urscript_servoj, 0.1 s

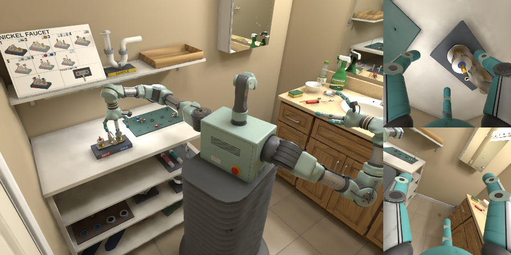R joints 41 46 19 116 -90 100 -133, 398 -249 293, 29 95 -9, 95 -30 -4, 142, tips 0 -82 147, 71 41 147, -71 41 147. L joints 99 79 65 92 -42 -135 -61, -175 647 82, 1 0 -100, -49 -87 0, 115, tips 0 65 147, 56 -33 147, -56 -33 146. Torso joints 247. Base. Camera -793 -466 861, 63 56 -54, 66 -75 -1
servoj([0.7210, 0.8002, 0.3278, 2.0306, -1.5782, 1.7521, -2.3296]) # right
rq_move(0) # right
set_thumb([0.000, -0.082, 0.147]) # right
set_index([0.071, 0.041, 0.147]) # right
set_middle([-0.071, 0.041, 0.147]) # right
servoj([1.7239, 1.3764, 1.1429, 1.6128, -0.7356, -2.3576, -1.0616]) # left
rq_move(49) # left
set_thumb([0.000, 0.065, 0.147]) # left
set_index([0.056, -0.033, 0.147]) # left
set_middle([-0.056, -0.033, 0.146]) # left
set_torso([0.247])
set_base([0.000, 0.000, 0.0000])

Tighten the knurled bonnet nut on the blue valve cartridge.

servoj([1.7278, 1.3732, 1.1414, 1.6002, -0.7349, -2.3543, -1.0478]) # left
set_thumb([0.000, 0.066, 0.147]) # left
set_base([0.000, 0.000, -0.0005])
